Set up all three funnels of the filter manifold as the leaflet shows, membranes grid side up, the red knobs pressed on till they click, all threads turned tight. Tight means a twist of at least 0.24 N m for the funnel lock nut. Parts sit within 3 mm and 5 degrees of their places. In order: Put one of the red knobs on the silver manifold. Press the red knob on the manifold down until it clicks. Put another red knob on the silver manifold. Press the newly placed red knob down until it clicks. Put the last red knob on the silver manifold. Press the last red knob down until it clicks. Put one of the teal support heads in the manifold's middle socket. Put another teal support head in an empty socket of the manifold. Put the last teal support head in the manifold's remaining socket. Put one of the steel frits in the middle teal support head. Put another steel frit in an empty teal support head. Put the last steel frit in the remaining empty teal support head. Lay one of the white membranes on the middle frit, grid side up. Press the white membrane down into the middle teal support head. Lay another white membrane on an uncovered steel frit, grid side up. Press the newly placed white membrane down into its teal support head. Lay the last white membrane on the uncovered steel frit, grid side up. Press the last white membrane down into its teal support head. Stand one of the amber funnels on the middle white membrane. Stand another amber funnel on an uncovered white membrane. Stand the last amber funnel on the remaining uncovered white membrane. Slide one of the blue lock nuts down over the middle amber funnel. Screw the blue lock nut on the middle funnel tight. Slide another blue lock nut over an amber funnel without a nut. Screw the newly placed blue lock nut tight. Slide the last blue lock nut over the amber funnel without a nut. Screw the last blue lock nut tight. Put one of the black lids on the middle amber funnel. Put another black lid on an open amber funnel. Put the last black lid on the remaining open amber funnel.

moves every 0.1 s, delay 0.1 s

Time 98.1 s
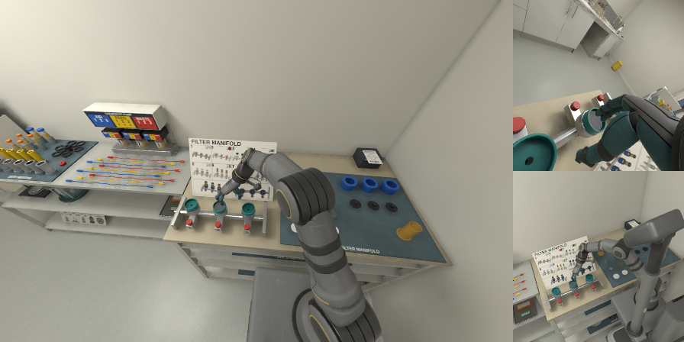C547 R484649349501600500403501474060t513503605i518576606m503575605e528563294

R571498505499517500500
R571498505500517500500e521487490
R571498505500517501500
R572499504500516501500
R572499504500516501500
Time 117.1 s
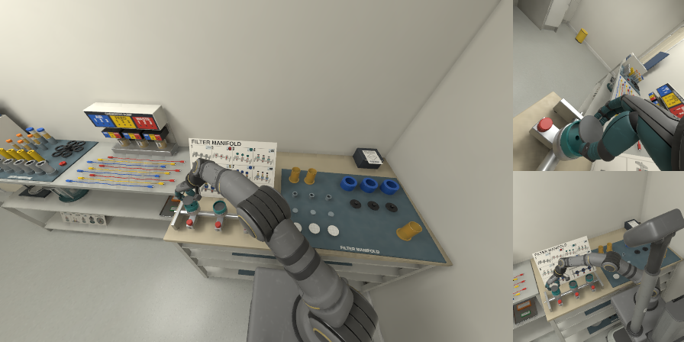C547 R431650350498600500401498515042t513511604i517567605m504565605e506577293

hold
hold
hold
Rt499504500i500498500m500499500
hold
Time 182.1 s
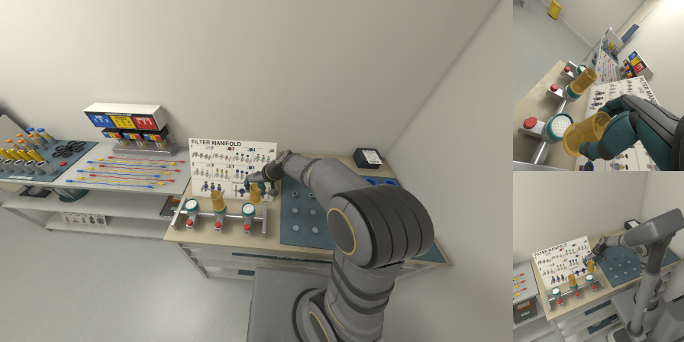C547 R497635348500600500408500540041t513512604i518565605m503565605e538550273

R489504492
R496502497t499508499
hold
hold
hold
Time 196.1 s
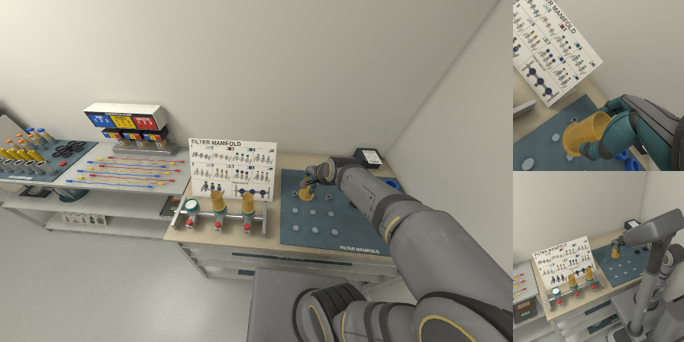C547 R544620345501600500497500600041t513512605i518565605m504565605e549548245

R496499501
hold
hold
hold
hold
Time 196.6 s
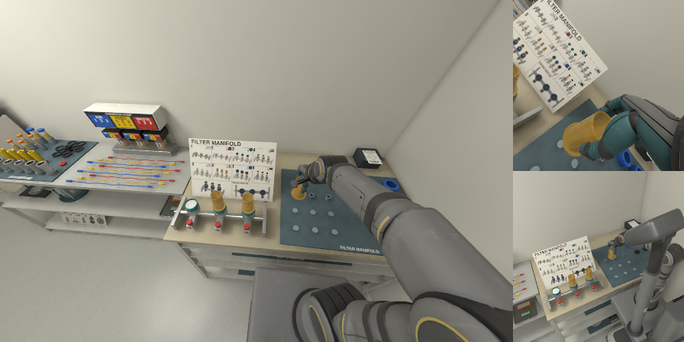C547 R541619345500600500496500600041t513512605i518565605m504565605e549548245

R502500501
hold
R502500501t502509499
hold
hold
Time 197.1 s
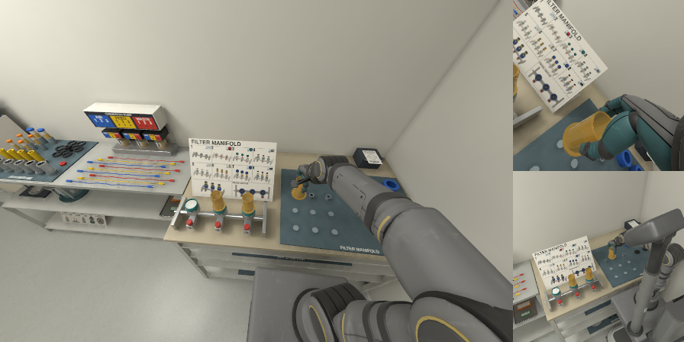C547 R542620345500600500496500600041t513512605i518565605m504565605e549548245

R478498503500497500500
R455496505500494500500
R436495506500492500500
R430495506500491500500
R429495505500491500500t499509499
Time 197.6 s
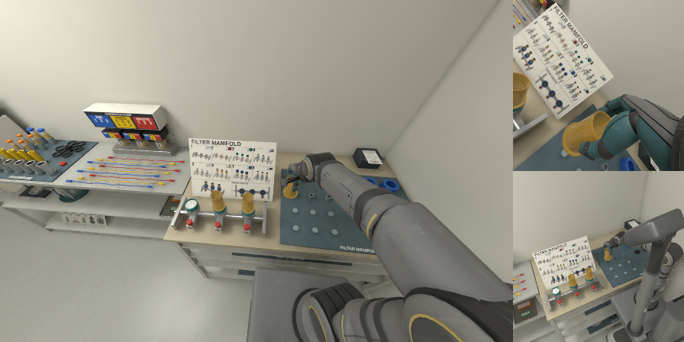C547 R528618347500600500490500599041t514512605i518565605m504565605e547548248

R428494505500491501500
R428494504500491501500
R428494504500491501500
R429494504500491501500
R429495503500491500500
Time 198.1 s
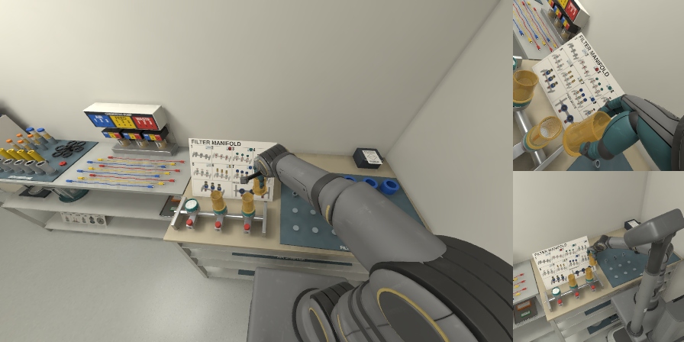C547 R499616348500600500477500597040t513512605i518565605m504565605e542547258

R429495503500491501500
R429497503500491501500
R429499503500491501500
R429501503501491501500
R429504502501491500500
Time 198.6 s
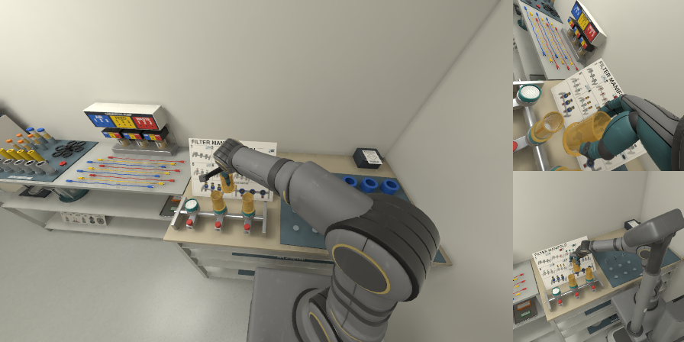C547 R466615349500600499464501593040t513512605i518565605m504565605e533551273

R430508502501491500500
R431515502500491501500
R435522503500492501500
R444534502500493501500
R455544502501494501500
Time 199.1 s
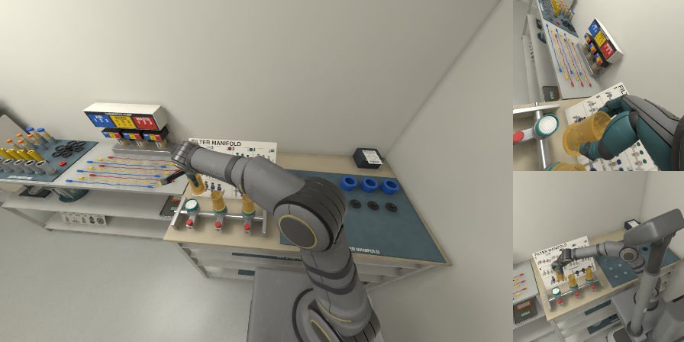C547 R441620350500600499454501589040t513512605i518565605m504565605e517562285

R472545501
R486538501
R496524501
hold
R501504500
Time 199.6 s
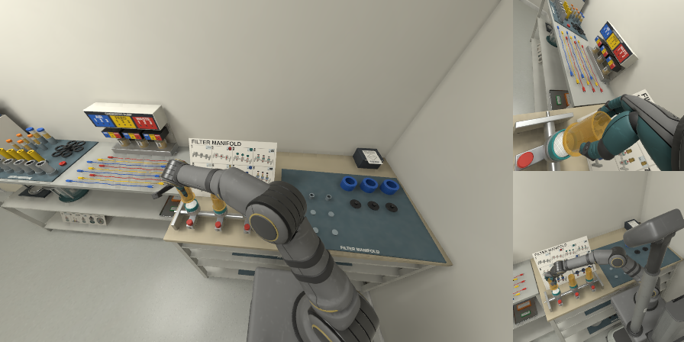C547 R431635350500600500451500587040t513512605i518565605m504565605e511569289

hold
hold
hold
hold
hold
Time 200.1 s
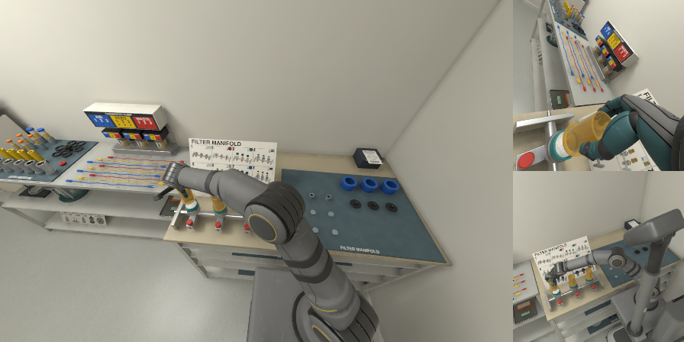C547 R431636350500600500450500587040t513512605i518565605m504565605e511569289

hold
R502499500
hold
hold
hold
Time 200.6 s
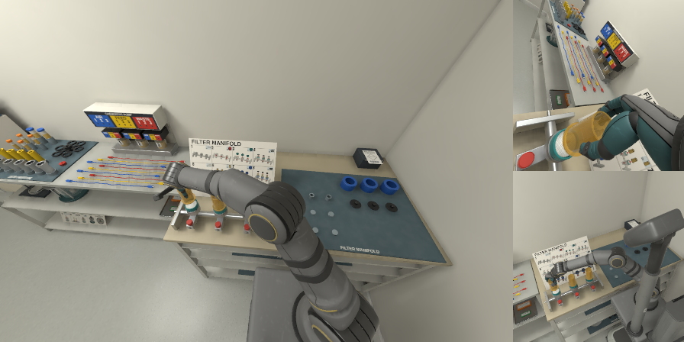C547 R431636350500600500450500587040t513512605i518565605m504565605e511568289

hold
R501506499499500500500
R501513498
R501518498
R501518499
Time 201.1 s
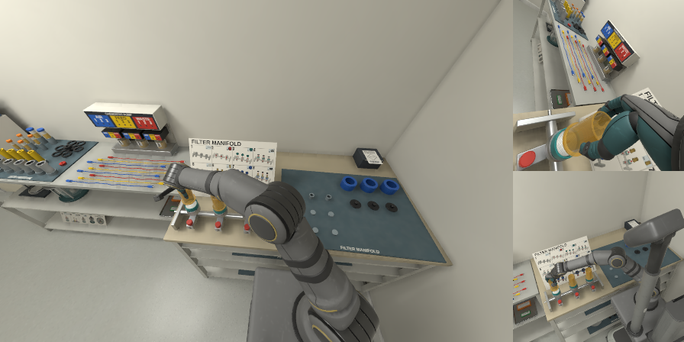C547 R431639350500600500450500587040t513512605i518565605m504565605e510569289

R501515500
R501512500
R501508500
hold
hold
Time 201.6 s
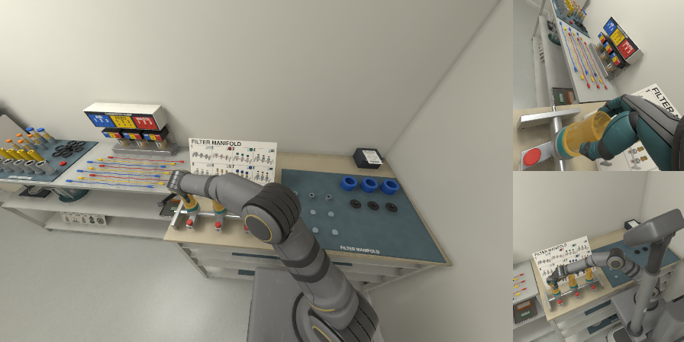C547 R431644350500600499450500587040t513512605i518565605m504565605e509570289

hold
Rt501507500i499496500m500498500
Rt500502500i500498500m500499500
R501499501t500499500i500501500m500501500
Rt500499500m500501500
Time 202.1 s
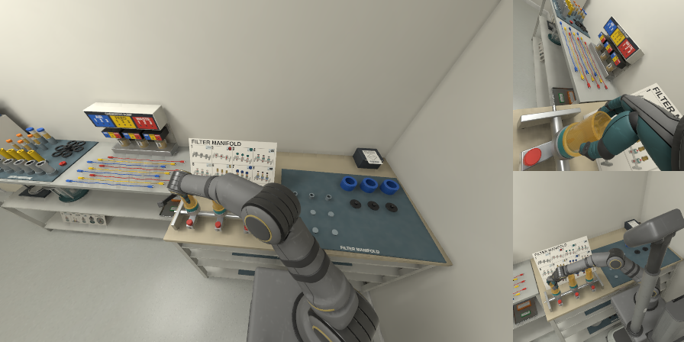C547 R431644350500600499450500587042t513511605i518566605m504566605e509570289

Rt500498500i500502500m500502500
R501499500t500498500i500503500m500503500
Rt500495500i500506500m500506500
Rt500490500i500511500m500511500
Rt500486500i500514500m500515500
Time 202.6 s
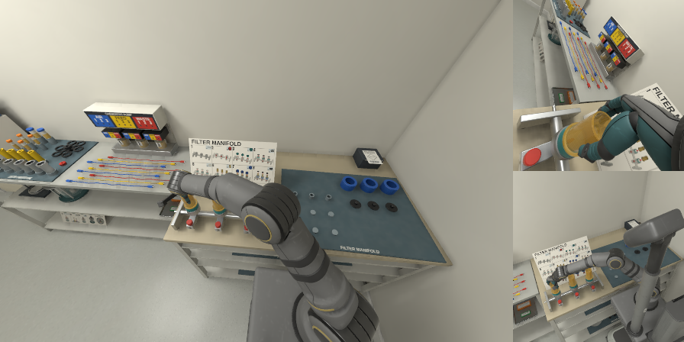C547 R431644350500600499451500587055t513505605i518573605m504573606e509570289

Rt500486499i500514500m500515500
hold
hold
hold
hold
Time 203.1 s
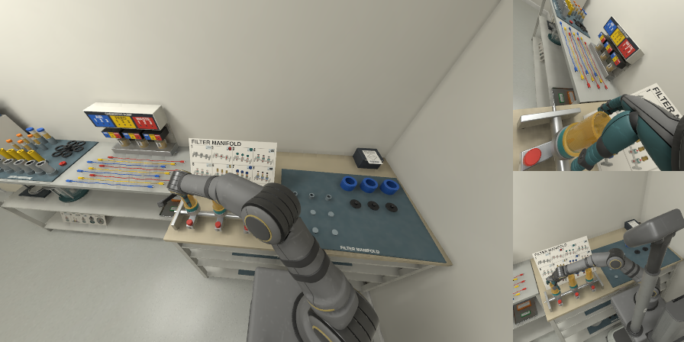C547 R431644350500600499450500587081t513491604i518587605m503587606e509570289

hold
R501498500
R501497500
R501491500
R502483501
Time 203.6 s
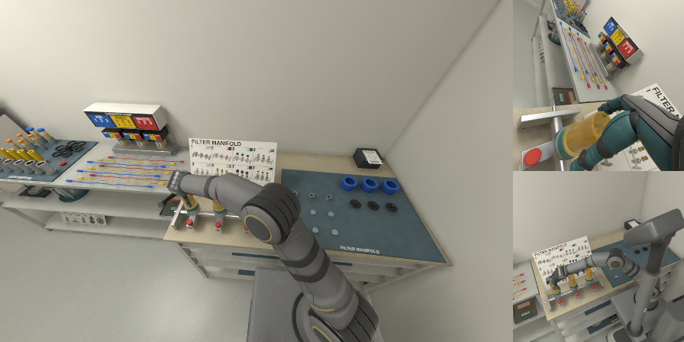C547 R431644350500600499450500587081t513491604i518587605m503587606e509570289

R503471501
R507462502499501500500
R524461505498505501500
R543468509497510502500
R560480512497514503500
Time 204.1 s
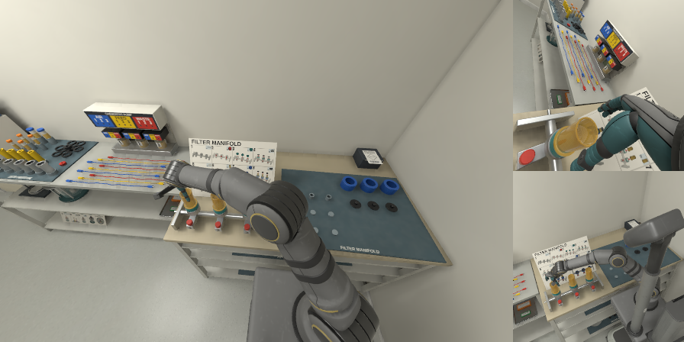C547 R435632351499600498453501588081t513491604i518587605m504587606e515564287

R568491513496516503500
R571498514495516502500
R572502515494516501500
R572503515494516500500
R572504514494516499500
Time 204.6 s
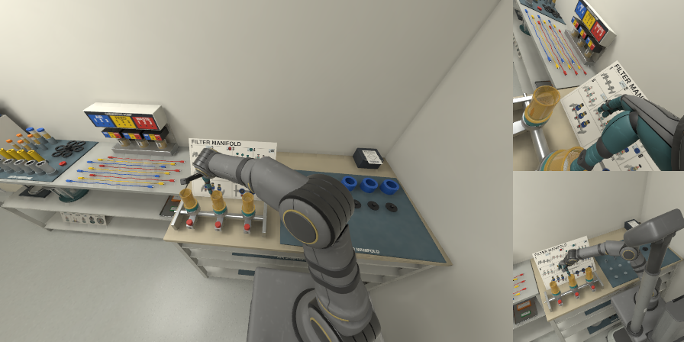C547 R461629356495600493473505596081t513491604i518587605m504588606e528556282

R572504514493516499500
R572504515493516499500
R572504515493516499500
R572504515493516500500
R572504515493516500500
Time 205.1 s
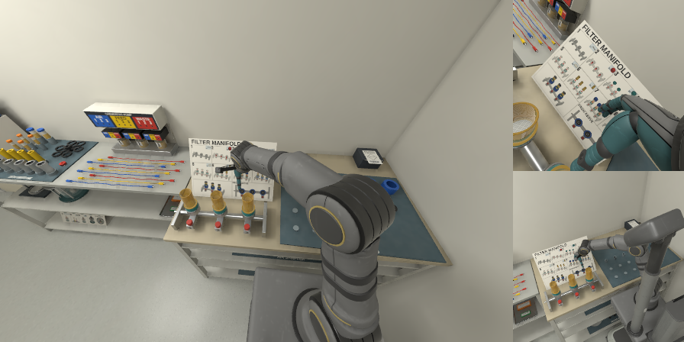C547 R493631362493599484498515599081t513491604i518587605m504588606e536553280

R572504514494516501500
R572504514494516502500
R573504514495516502500
R572504514497516503500
R573504514498516504500
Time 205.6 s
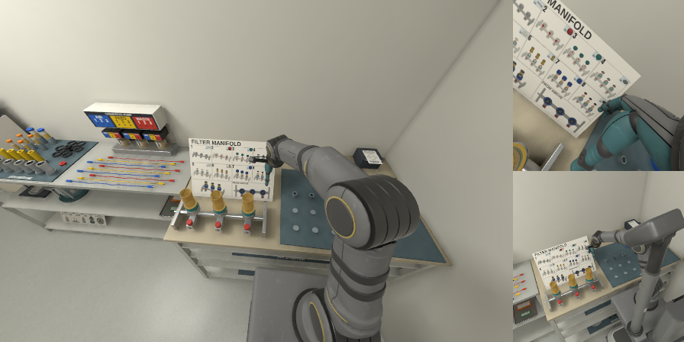C547 R519633368487597479517523596081t513491604i518587605m504588606e542553281

R572504514500516505500
R569504513501516506500
R550503509501511504500
R528501505
hold
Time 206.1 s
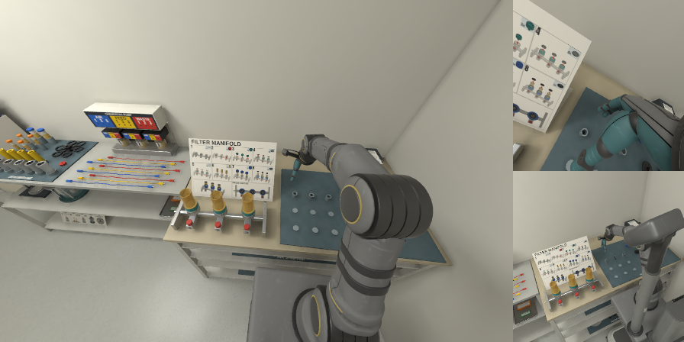C547 R545634373476596483535525590081t513491604i518587605m503588606e547554283

R502500500500501500500
hold
hold
hold
hold
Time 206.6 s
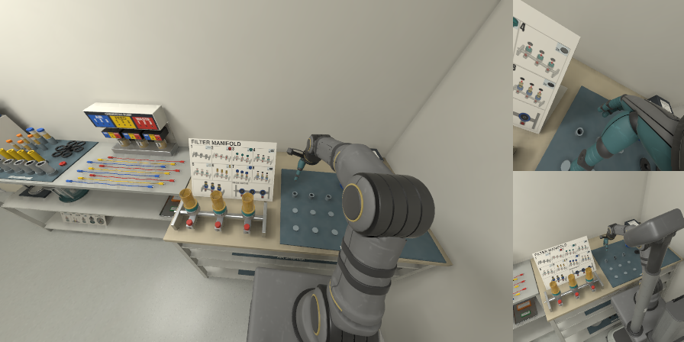C547 R546634373476596483536525590081t513491604i518587605m504588606e548554283

hold
R500500500
hold
hold
R522502504502505502500
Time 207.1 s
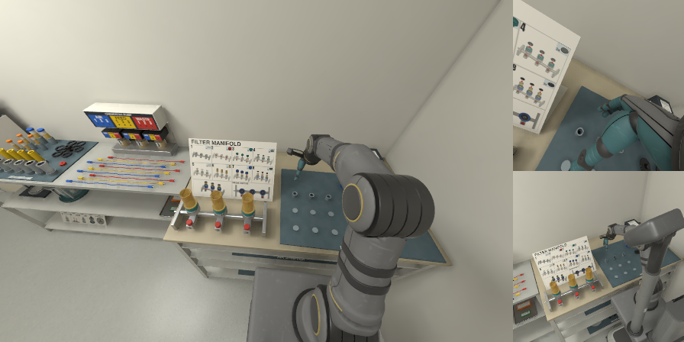C547 R546634373476596483536525590081t513491604i518587605m504588606e548554283

R545503508504510505500
R566504511506515507500
R572504512508517507500
R573504512510518507500
R573504512512518506500
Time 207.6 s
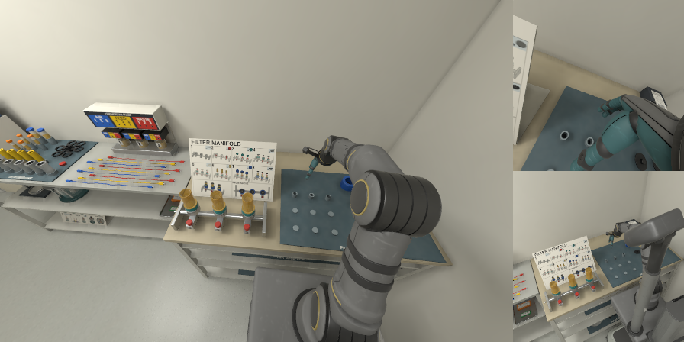C547 R565636377467594494548522585081t513491604i518587605m504588606e555556286

R573505511513519506500
R572505511514519506500
R571505511514520506500
R571505511515520505500
R570505511515520504500
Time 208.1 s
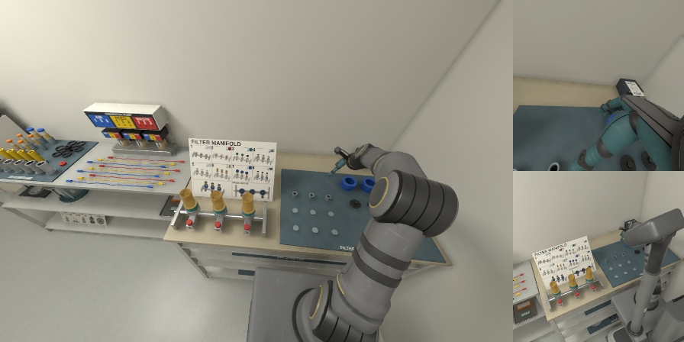C547 R597638383460589523569512571081t513491604i518587605m504588606e567561288

R570507510515520503500
R569509511514520503500
R569511511514520502500
R568515511513519502500
R567519511512519502500
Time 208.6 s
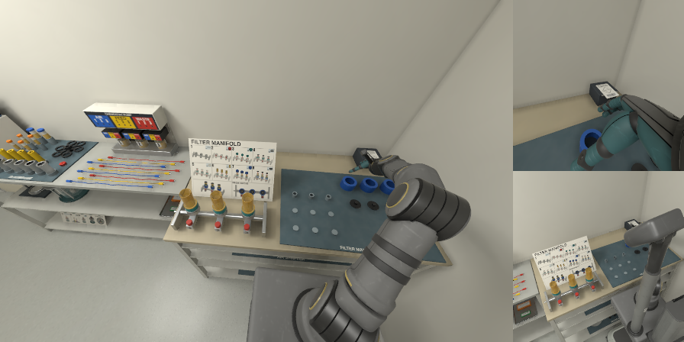C547 R622640388466581548585504553081t513491604i518587605m504588606e580571291

R564526511511518502500
R559533511509516501500
R550544509507513501500
R539551507505510500500
R524549505503507500500
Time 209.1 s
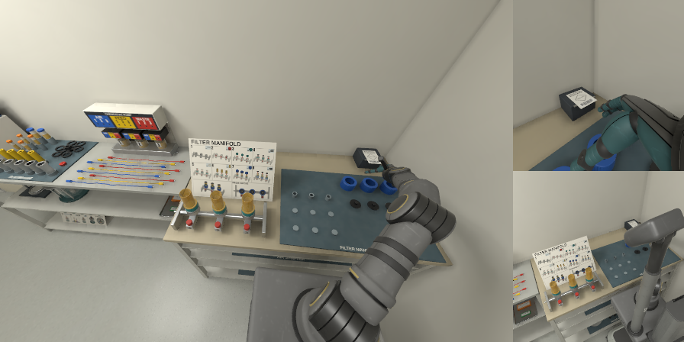C547 R647653393477573565594501533081t513491604i518587605m504588606e591591296

R511541503
R503526502
hold
hold
R500500500
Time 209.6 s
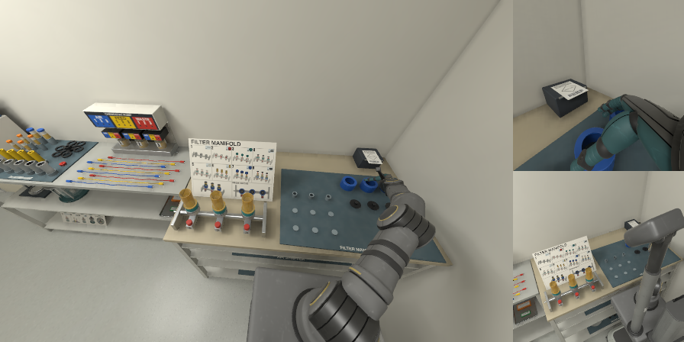C547 R652666394480571567596500529081t513491604i518587605m504588606e593601297

hold
hold
hold
R500506499
R500512499
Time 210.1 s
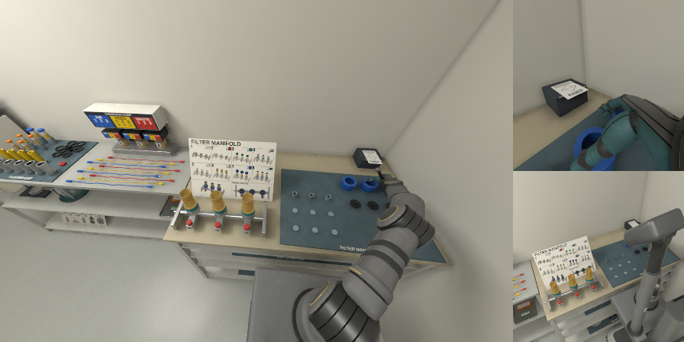C547 R652666394480571567596500529081t513491604i518587605m504588606e593601297

R500519498
R499522499
R499522499
R500519500501500500500
R500513500
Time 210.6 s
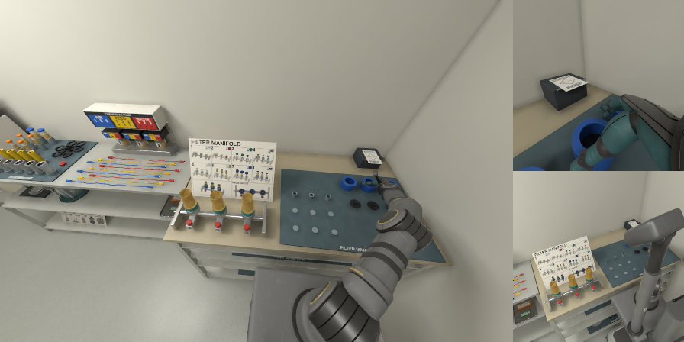C547 R652674393480571567596500529081t513491604i518587605m504588606e595607297

hold
hold
hold
hold
Rt500507501i499494501m500495500
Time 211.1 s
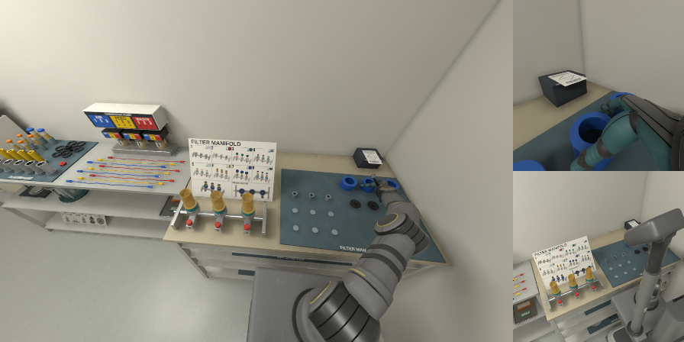C547 R652676393480571568596500529081t513491604i518587605m504588606e595609296

Rm500490500
Rt500506500i500495500m500490499
Rt500504500i500497500m500496500
Rt500499500i500497500m500501500
Ri500496500
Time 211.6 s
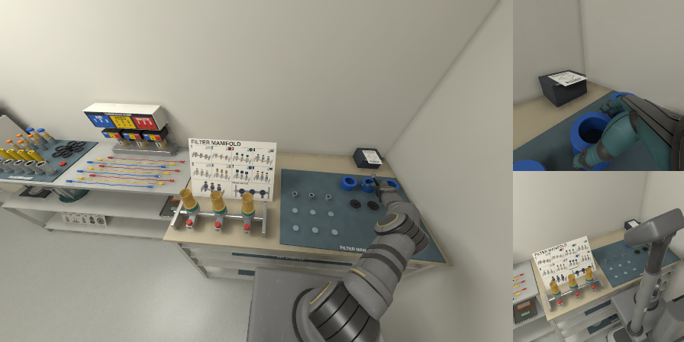C547 R652676393480571568596500529069t513498604i518580606m503579605e595609296

Rt500506501i500498500m500497500
Rt500513501i500496501m500495500
Rt500517501i500493501m500494500
Ri500492501
R500494500t501513501m500494500
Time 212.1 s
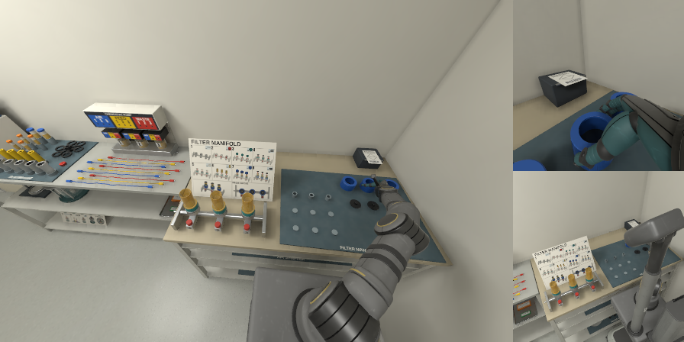C547 R652676393480571568596500529066t512500605i518578606m503579605e595609296

R499484500
R494468499
R486453498500499500500
R475446495500498500500
R463446493500497500500
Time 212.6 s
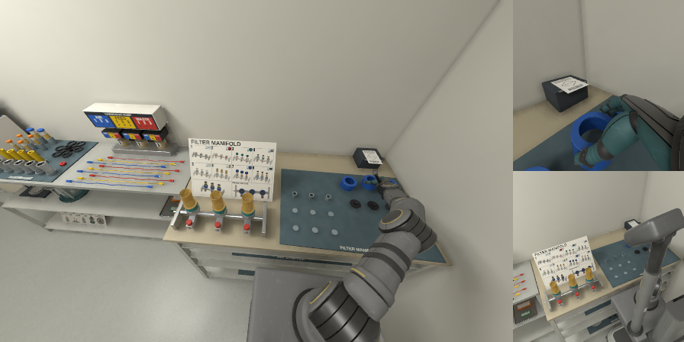C547 R649666393480571568596500529066t513500605i518578606m503579605e594596294

R453453491500496500500
R444459491499495500500
R439467490499495500500
R435472490499494500500
R434478489500494500500
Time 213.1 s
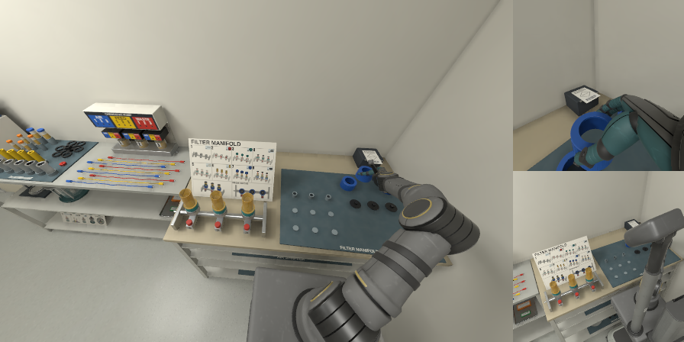C547 R627647389476571566594500535066t513500605i518578606m503579605e588575286

R433481489500494500500
R432484489500494501500
R431486489500494501500
R432488489500495501500
R432488488500495500500
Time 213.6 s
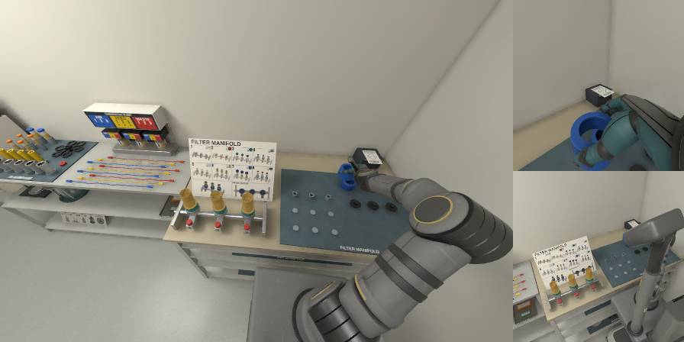C547 R599641384471571564591500542066t513500605i518578606m503579605e579563279

R432489488500495500500
R432488487499494500500
R433489486499494500500
R433488486499494500500e467483488
R433489485500494500500
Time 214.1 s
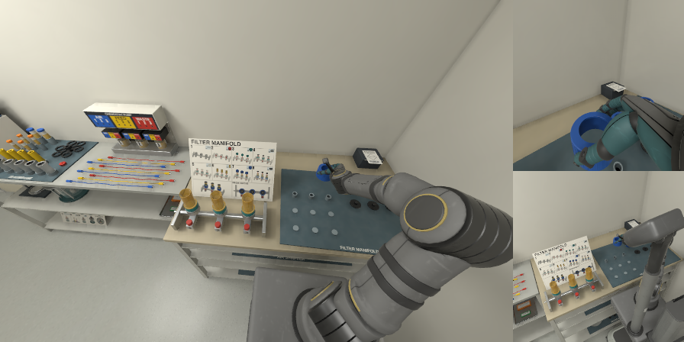C547 R571636379466571562588500548066t513500605i518578606m503579605e566554275

R433489485500495500500
R433489484500495500500
R433489484500495501500
R446490486500495501500
R466494491
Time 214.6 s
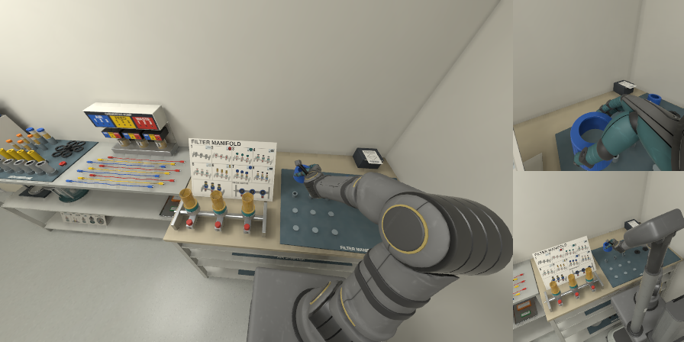C547 R546632373462571560584500554066t513500605i518578606m503579605e552549270

hold
hold
hold
hold
R480495495500498500500
